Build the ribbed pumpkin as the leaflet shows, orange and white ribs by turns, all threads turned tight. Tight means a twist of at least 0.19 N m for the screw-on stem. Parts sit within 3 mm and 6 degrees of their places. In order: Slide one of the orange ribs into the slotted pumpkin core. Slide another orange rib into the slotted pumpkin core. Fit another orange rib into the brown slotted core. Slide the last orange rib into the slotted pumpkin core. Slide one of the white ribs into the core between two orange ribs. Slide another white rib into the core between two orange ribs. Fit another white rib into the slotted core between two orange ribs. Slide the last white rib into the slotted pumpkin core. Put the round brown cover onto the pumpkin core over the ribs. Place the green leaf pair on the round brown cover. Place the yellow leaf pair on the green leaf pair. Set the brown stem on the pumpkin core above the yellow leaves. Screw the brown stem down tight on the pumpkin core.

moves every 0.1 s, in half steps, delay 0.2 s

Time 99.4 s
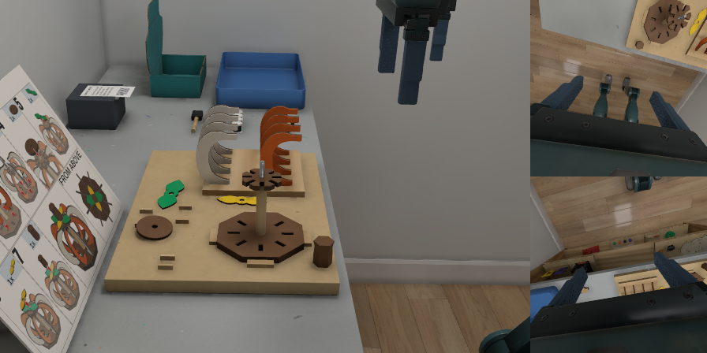C526 R576578539500600500502500400110e636501580 L541561435499600500498500600110e589518378

hold
B503500504
B511498515
B521497531
B532496546
B541495558
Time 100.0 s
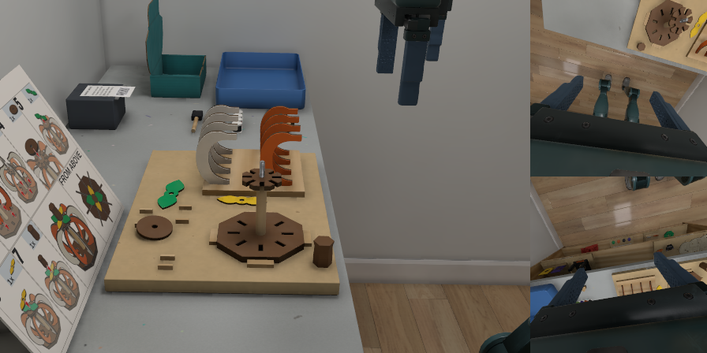C526 R571577537500600500505500400110e632501580 L540561432499600500495500600110e589518377

B548495567
B551495573
B552495575
B551495574
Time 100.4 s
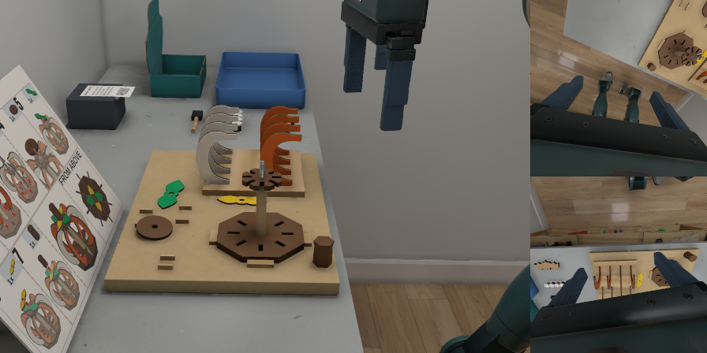C526 R542578520500600500522500402110e598501573 L528561411499600500478500598110e587518367

B548495568
B542496560
B534496548
B524497535
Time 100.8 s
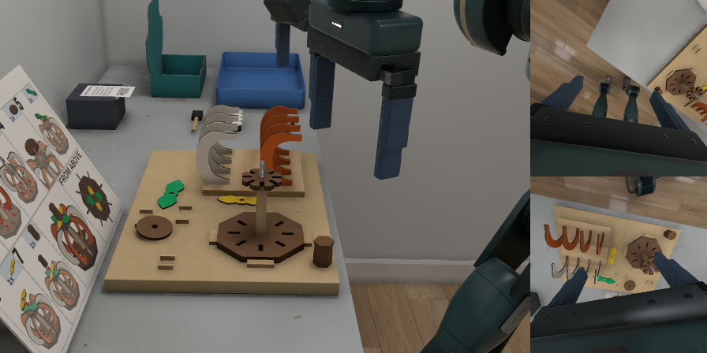C526 R511578494500600500542500409110e555501557 L521562384500600500458500591110e588518352

B513498519
hold
hold
hold
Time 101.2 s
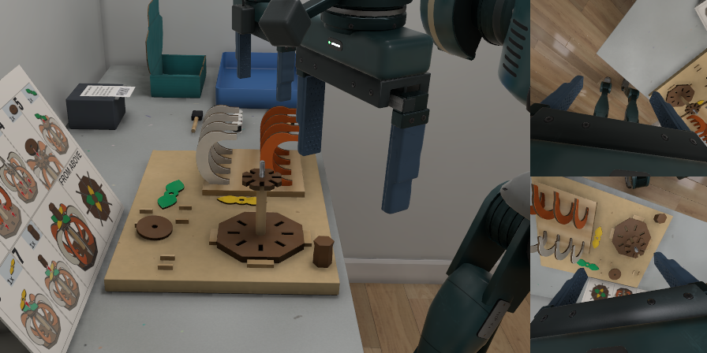C526 R500578480501600500550500413110e534501544 L519562372500600500450500587110e589518345

hold
hold
hold
hold
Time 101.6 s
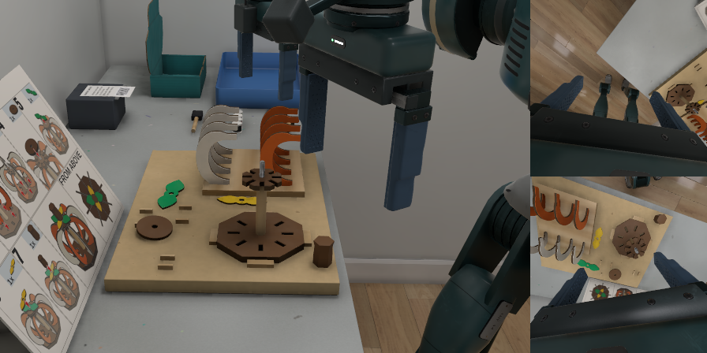C526 R501578481500600500549500413110e534501545 L520562372500600500451500587110e589518345

E491502
E467508
E435516
E408522
E399524
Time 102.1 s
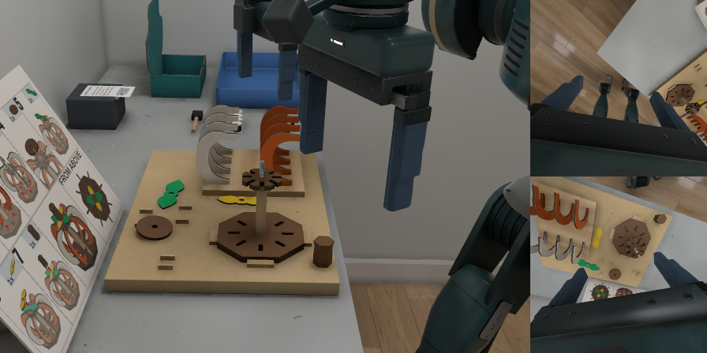C526 R501578481500600500549500413110e534501545 L520562372500600500451500587110e589518345

E413521
E444514
hold
hold
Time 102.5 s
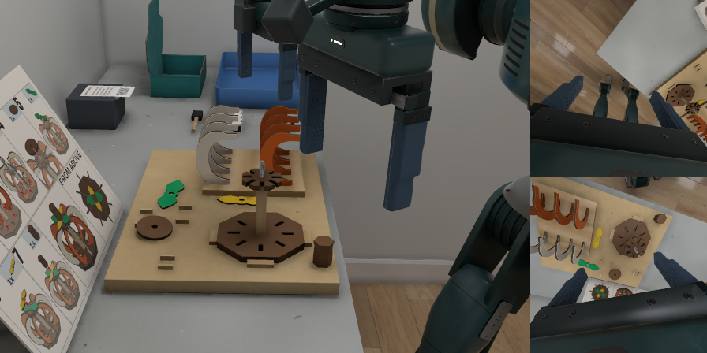C526 R501578481500600500549500413110e534501545 L519561372500600500451500587110e589518345

hold
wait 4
R500500502500502500500
R499500504500506500500
R498498509500512502500
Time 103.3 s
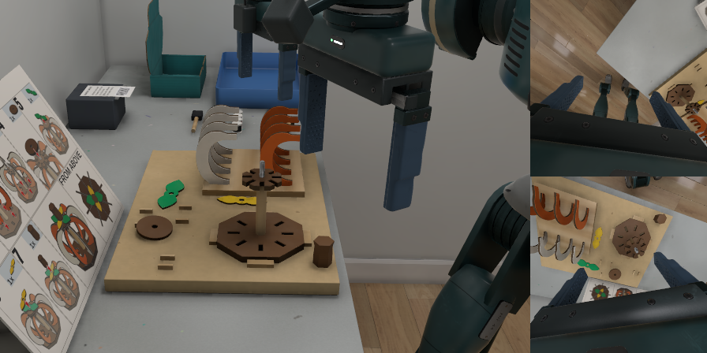C526 R501578481500600500549500413110e534501545 L520561372500600500451500587110e589518345

R497496515500520502500
R496496519502526502500
R495496524502532502500
R496496528503538503500
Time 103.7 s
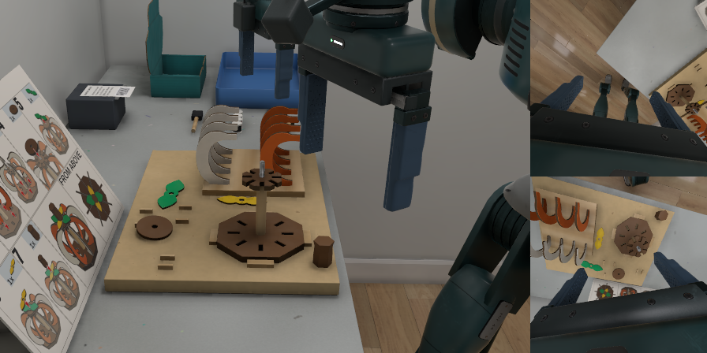C526 R500577482499600500542500409110e535501546 L519562372500600500451500587110e589518345

R497496531501544504500e519506522
R498496535501550504500e520508524
R498496537501556504500e522508524
R500498539501560504500e524508523
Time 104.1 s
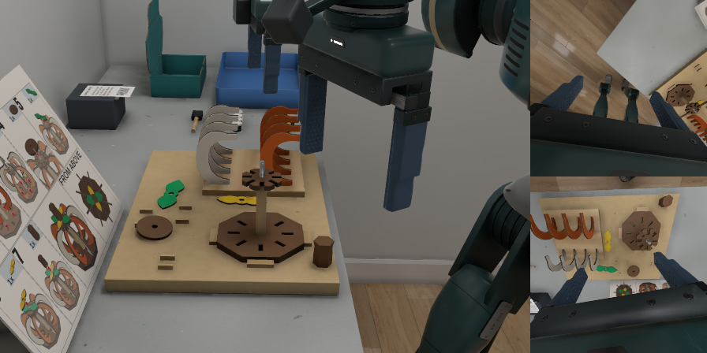C526 R500577488498600502517502401110e539501549 L520562372500600500451500587110e589518345

R501498541501564504500e526510525
R501500543499568504500e526512527
R503502542499570504500e527516529
R507504539499574504500e526516527
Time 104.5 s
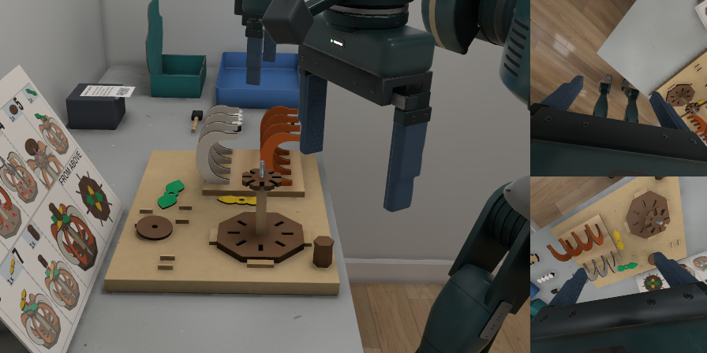C526 R500576496496600503474502403110e544503554 L520562372500600500451500587110e589519345

R509506539497576505500e528520526
R510508537497578503500e527524529
R510510535497580503500e523528528
R511512530496580501500e520530526
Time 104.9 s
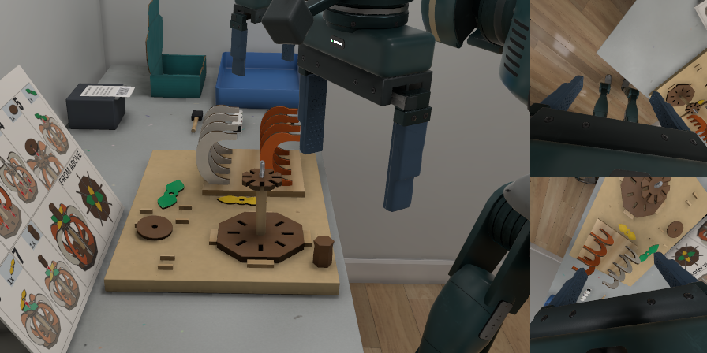C526 R501577504495600504429499430110e550507560 L519562372500600500451500587110e589519345

R514514528496580501500e520532524
R515514523496578501500e519532522
R515516519496578501500e517534523
R512518516496576501500e513536520
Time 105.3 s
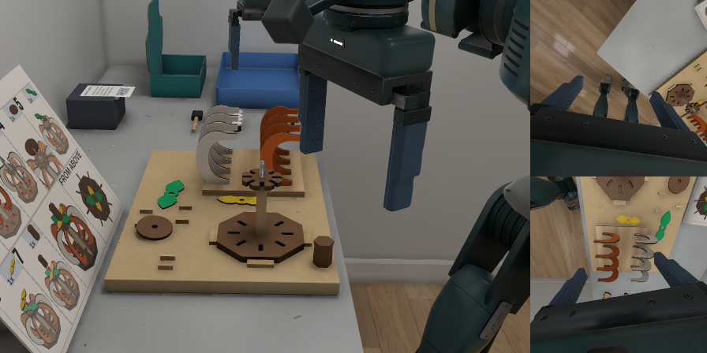C526 R503579511496600504402497480110e554513566 L519562372500600500451500587110e589519345

R513518511496574499500e510536518
R514518507496572499500e507536515
R513518505496570499500e507534513
R511518504496566499500e505536511
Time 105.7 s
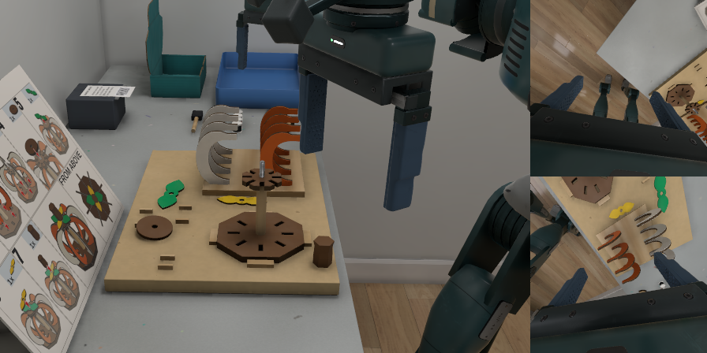C526 R506583514497600502406497534110e557520570 L520561372500600500451500587110e589519345

R510516500498562498500e502530510
R510516498498560498500e499530506
R509514496498556498500e499530506
R507512494498552498500e497528505
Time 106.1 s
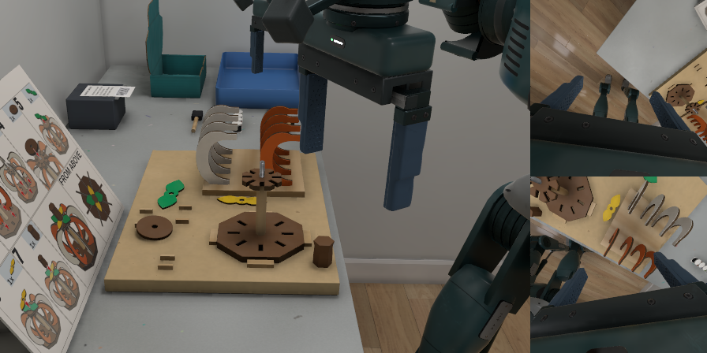C526 R509586515499600501432499574110e559527572 L520561372500600500451500587110e589518345

R507512494500546498500e495524503
R507512494500542498500e494522501
R505510495500538500500e496518501
R505506495500534500500e496516501
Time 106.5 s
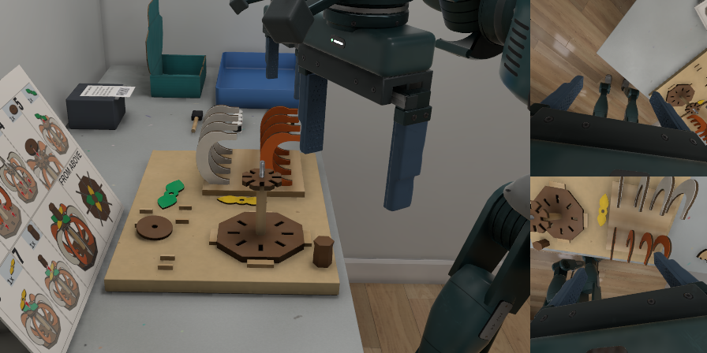C526 R510589514500600500465500594110e558533573 L520561372500600500451500587110e589518345

R505506495500528500500
R503504495500524500500e493512497
R503506495500518498500
R501502496500512500500
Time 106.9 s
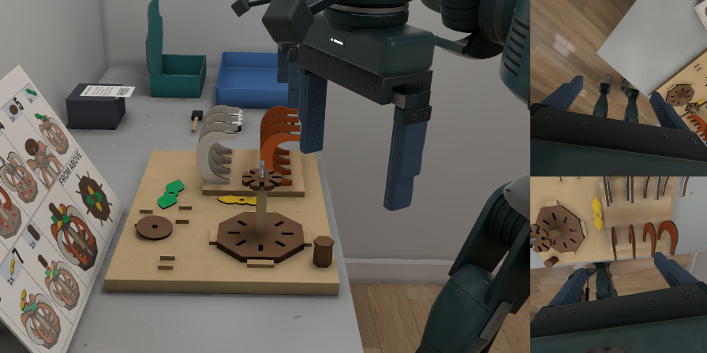C526 R511591513500600500489500599110e557536573 L519561372500600500451500587110e589518345

R500502498500508500500
R500500500
hold
hold
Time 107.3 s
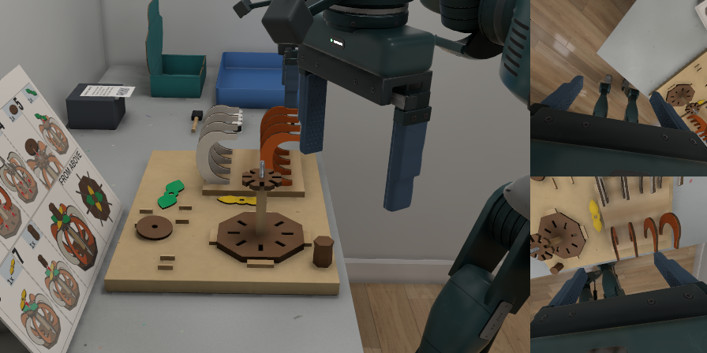C526 R512591512500600500499500600110e557537573 L520562372500600500451500587110e589518345

R500500500500500500460
R500504500500500500460
R500508500500500500460
R500514500500500500460
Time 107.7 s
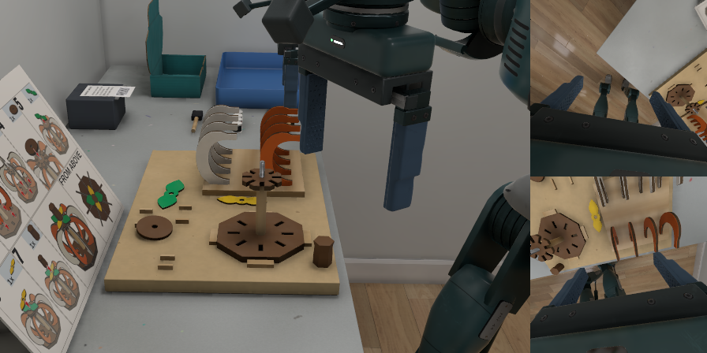C526 R512591512500600500500500600104e557537573 L520561372500600500451500587110e589518345

R500516500500500500460
R500518500500500500460
R500520500500500500460
R500520500500500500463
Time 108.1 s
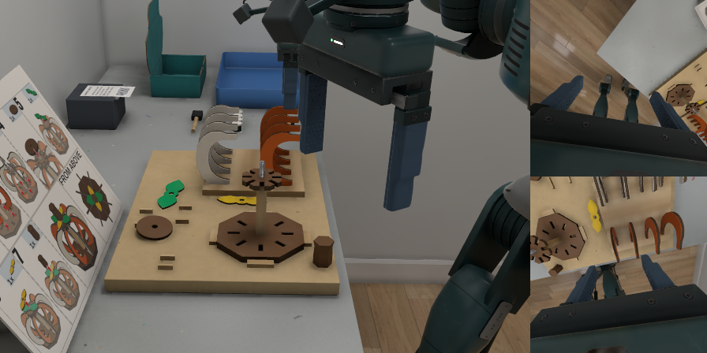C526 R512594512500600500500500600068e557537573 L520561372500600500451500587110e589518345

R500518500
R500518500
R500518500
R500516500
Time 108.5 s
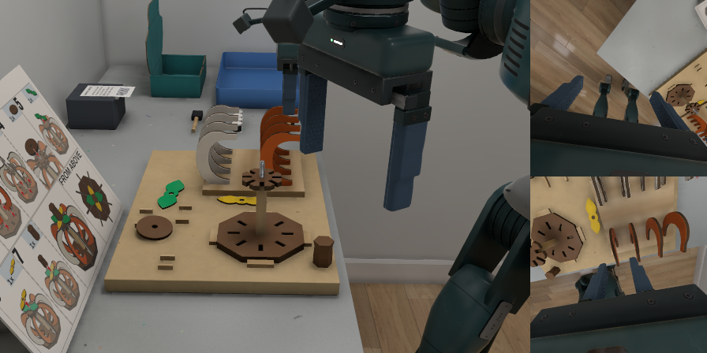C526 R512598512500600500500500600032e556537573 L520561372500600500451500587110e589518345

R500510500
R500506500
hold
hold
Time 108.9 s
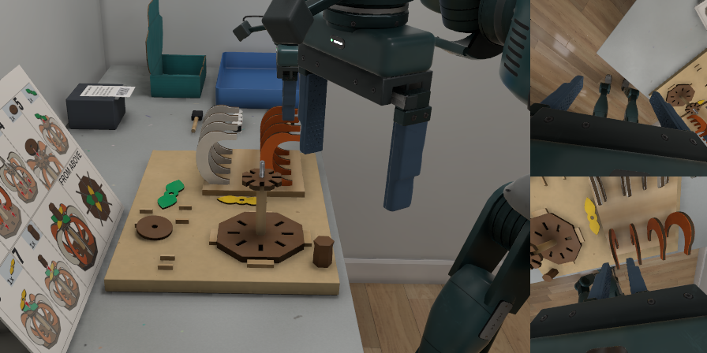C526 R512601512500600500500500600026e556537573 L520561372500600500451500587110e589518345

hold
R495516495
R492532492
R492544492502498500500
R497546495
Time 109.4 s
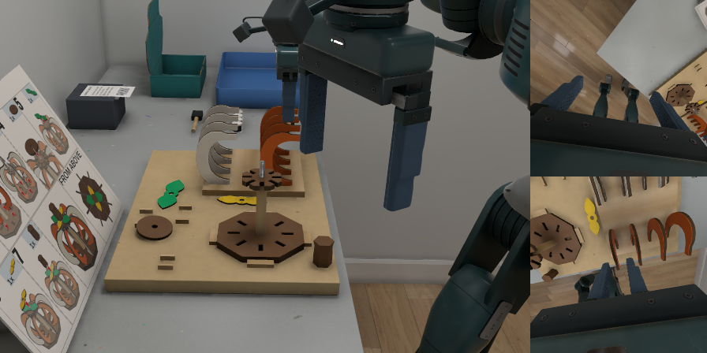C526 R511604512500600500500500600026e554537572 L520561372500600500451500587110e589518345

R499542496
R500536500500500502474
R498520500
R500508500
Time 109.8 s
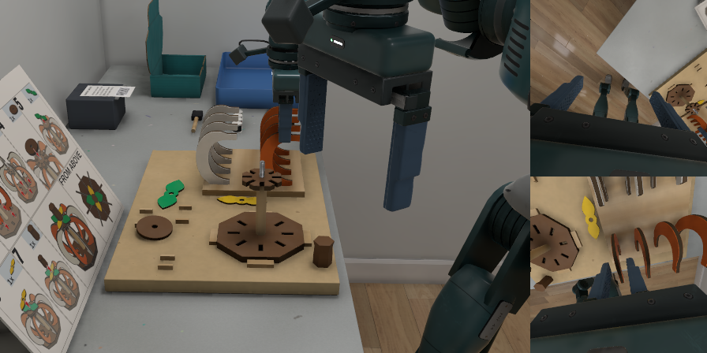C526 R511612510500600501499499600026e551538571 L519562372500600500451500587110e589518345

hold
hold
hold
R500498500
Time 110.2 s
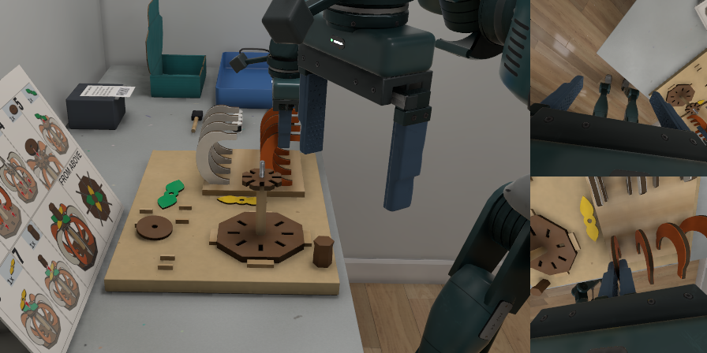C526 R511615511499600501499499600006e550538571 L520561372500600500451500587110e589518345

R500490500
R500480500
R502464498500498500500e509504504
R505450493500492500500e509506504
R513436475500474500500
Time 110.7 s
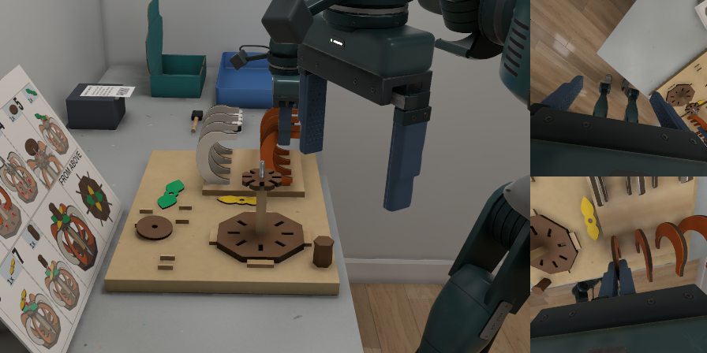C526 R511612511499600501499499600005e551538571 L519562372500600500451500587110e589518345

R521428454500456498500
R523428429500440498500
R521432411500430500500
R515442394500424500500
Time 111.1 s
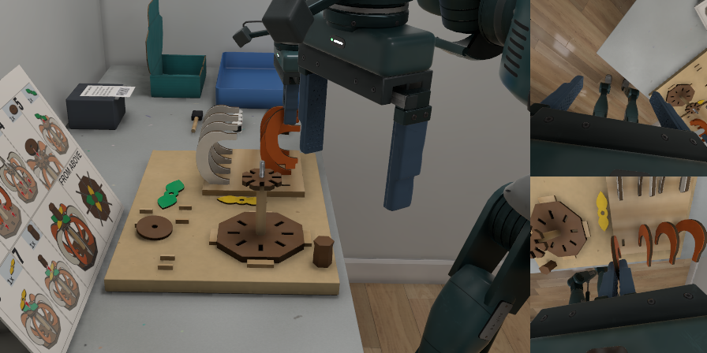C526 R513600505499600501482499598005e550540571 L520561372500600500451500587110e589519345

R509454385500422500500e374530405
R500472379500422500500
R489490377500424500500
R476514384500426500500
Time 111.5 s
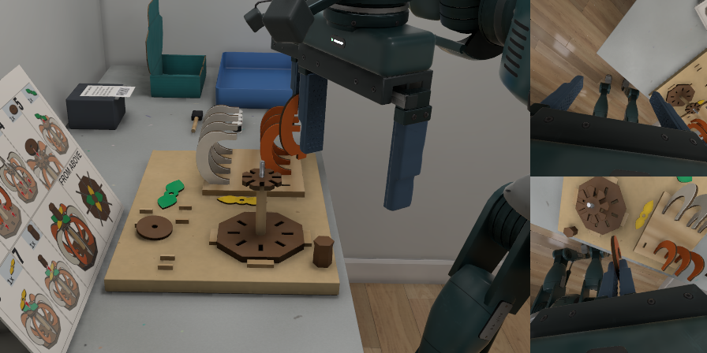C526 R516587484499600500435500576005e528546558 L520561372500600500451500587110e589518345

R465534397500428500500
R454558424500432500500
R448574452498440500500
R451580482498460500500
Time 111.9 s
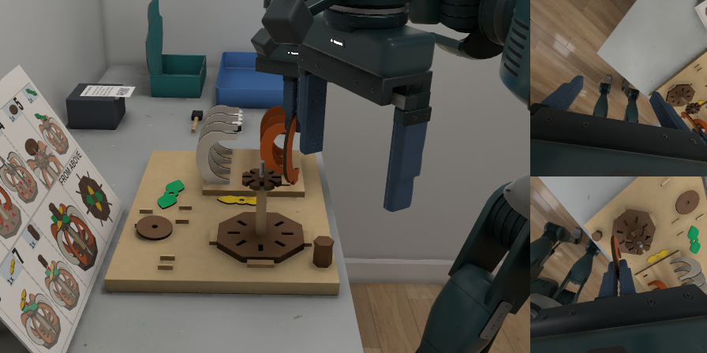C526 R512589461500600501405500531005e510552534 L519562372500600500451500587110e589518345

R460574503498478500500e507514513
R475554510e508508517
R488530509498498500500
R497514505
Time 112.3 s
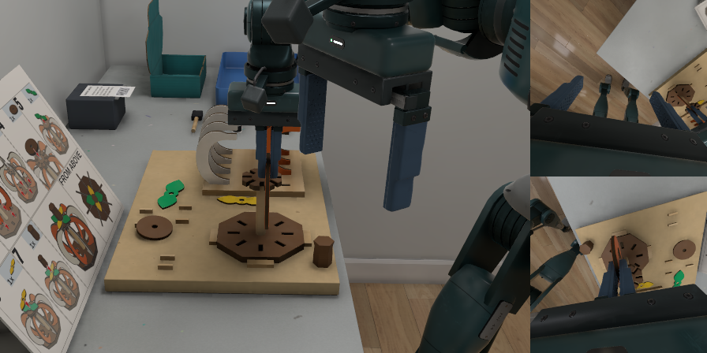C526 R503604455501600501400501500005e509557530 L519562372500600500451500587110e589519345

hold
hold
hold
R504510499500500502500
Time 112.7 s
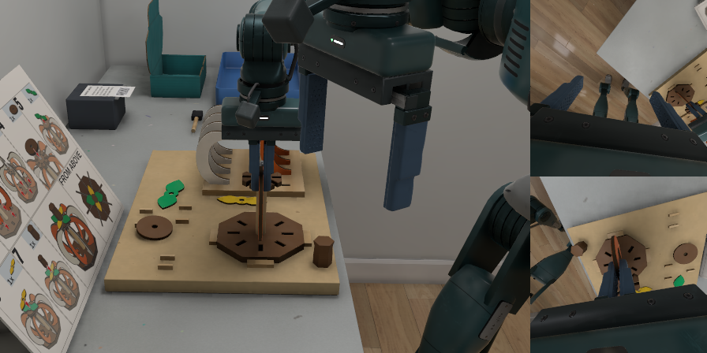C526 R501609456500600500400500499005e510558531 L519561372500600500451500587110e589519345

R505518497
R503518497
R500512498
R500512500
R500514500
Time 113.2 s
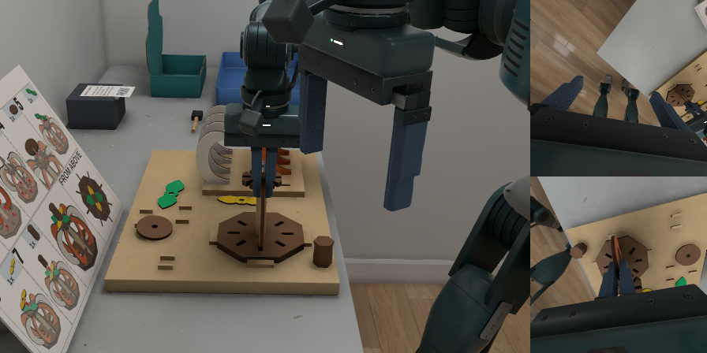C526 R502611455499600500400499499005e510559531 L520561372500600500451500587110e589519345

R500516500
R500520500
R500514500
R500504500
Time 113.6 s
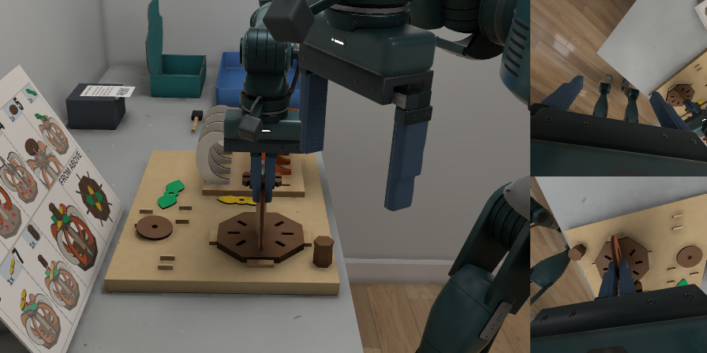C526 R502614455499600500400499499005e510560531 L520561372500600500451500587110e589519345

hold
hold
R500504500500500500521
hold
hold
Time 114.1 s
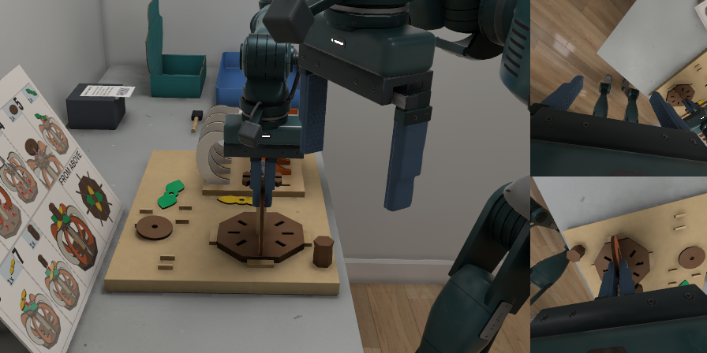C526 R502615455499600500400499499005e510561531 L520561372500600500451500587110e589519345

hold
hold
hold
R500492500
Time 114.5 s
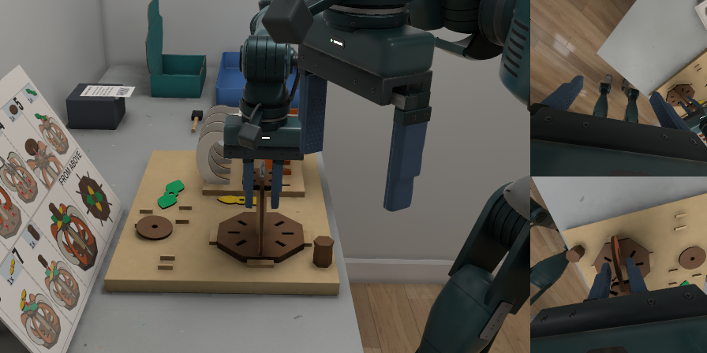C526 R502615455499600500400499499026e510561531 L520561372500600500451500587110e589519345

R500480500
R501464506
R502446516
R506434536500504500500
R509430557500512500500
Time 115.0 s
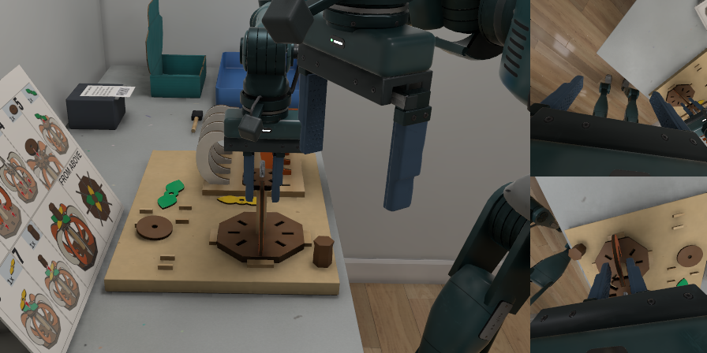C526 R502612456499600500400499499026e510559531 L519561372500600500451500587110e589519345

R512432579500532500500
R511440596500558500500
R513454604500578498500
R514470610500590498500
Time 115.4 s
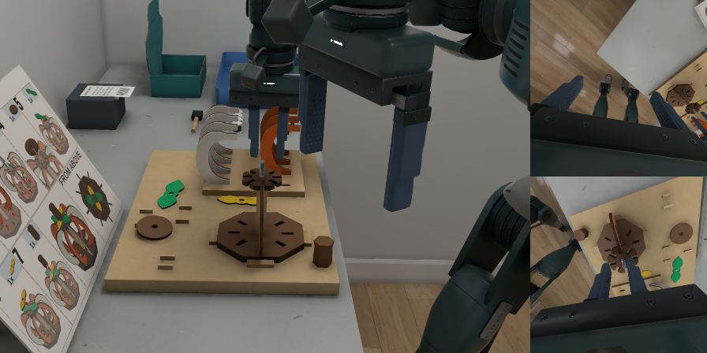C526 R503597467499600500400499509026e515553541 L519562372500600500451500587110e589519345

R515486611500592498500
R515502613502592498500
R515520611502592498500
R514536608500594498500
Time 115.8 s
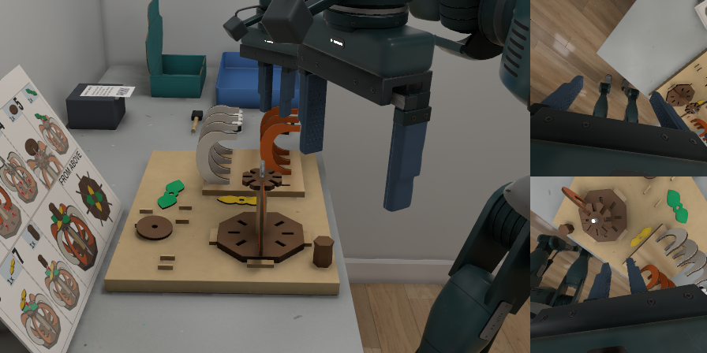C526 R506590489499600499424500564026e531546560 L519562372500600500451500587110e589519345

R512548598500584498500e602464543
R510556584500568500500e579474525
R508550562500544500500
R505536540500522500500
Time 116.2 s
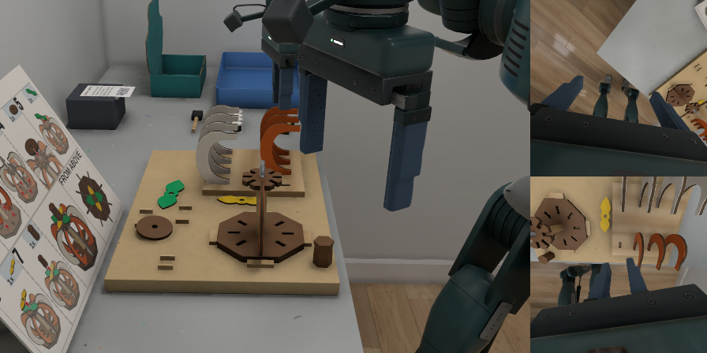C526 R509597512500600500478500598026e554538572 L520561372500600500451500587110e589519345

R500520520
R500510508
hold
hold
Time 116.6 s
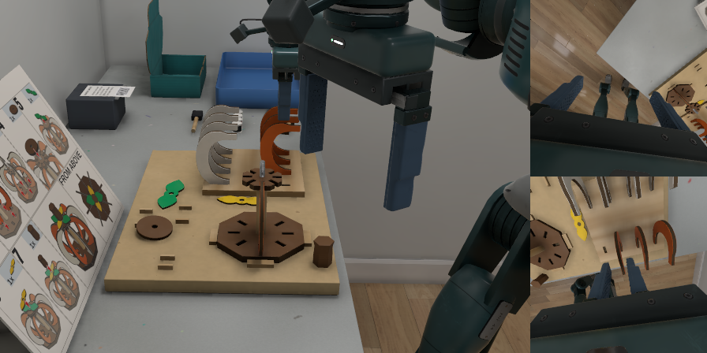C526 R510605521500600500499500600026e562535575 L520561372500600500451500587110e589518345

hold
R500520500
R500540500502498500500
R500546502
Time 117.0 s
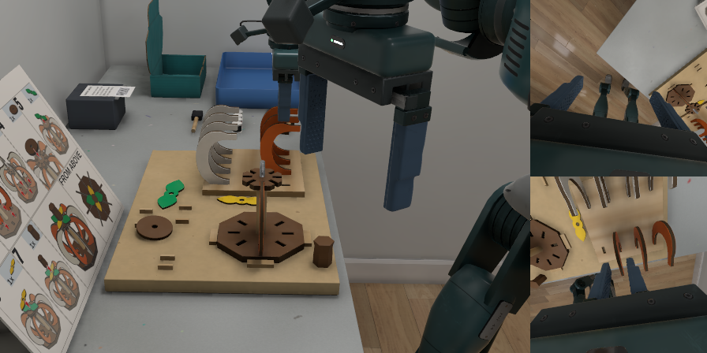C526 R510605522500600500499500600026e563535575 L520562372500600500451500587110e589518345

R500538500502500502474
R502522500
R502508500
hold
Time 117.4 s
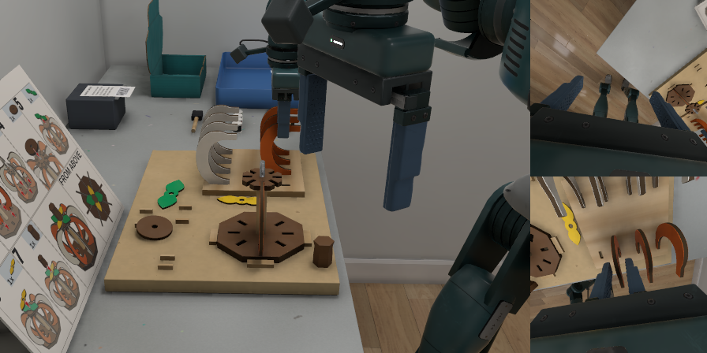C526 R510614522500600502498498600018e560535574 L519561372500600500451500587110e589518345

hold
R500500500
R500498500
R500490500
R500480500
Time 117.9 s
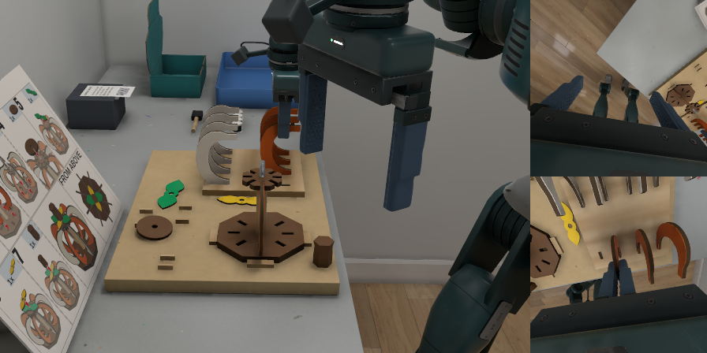C526 R511615522499600501498499600005e560535574 L520561372500600500451500587110e589518345

R499464496
R495452487
R483450461
R470458431500498498500
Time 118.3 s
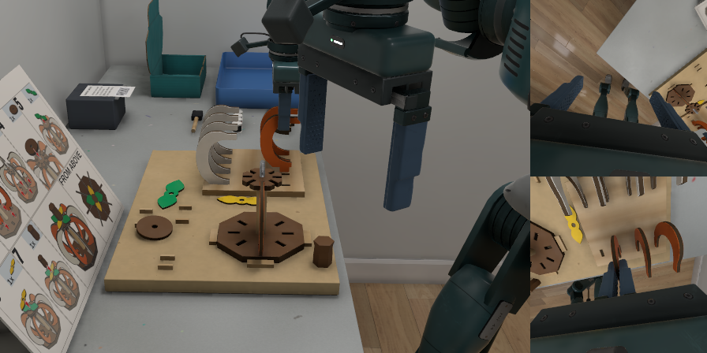C526 R510609521499600502499498600005e561535574 L520561372500600500451500587110e589518345

R456468403
R449478389
R447488381
R449500380498500500500
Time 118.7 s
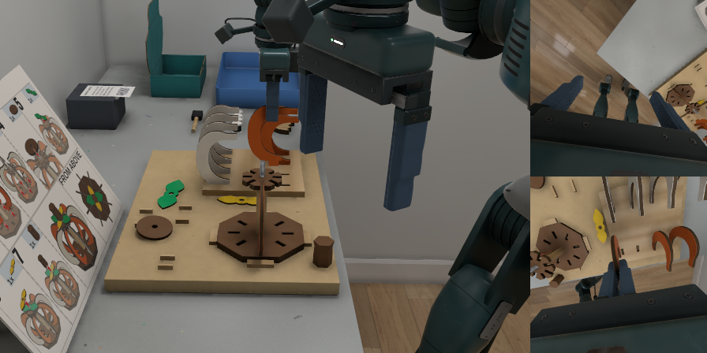C526 R503601506500600501498499600005e548540570 L520561372500600500451500587110e589518345

R453514381e402538409
R456526385
R466534401498500502500
R480540427
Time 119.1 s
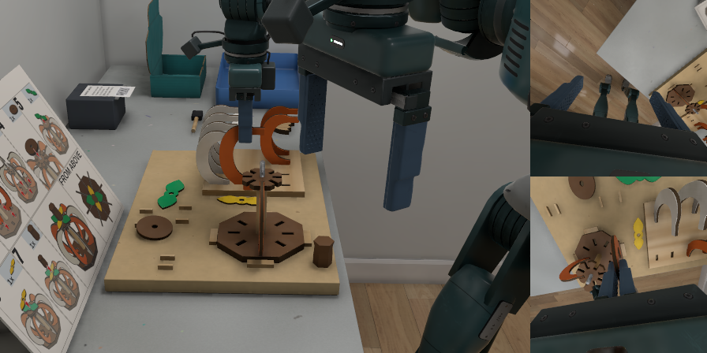C526 R493602481501600501498499600005e524550553 L519562372500600500451500587110e589518345

R493536459
R500526484
hold
R500504502
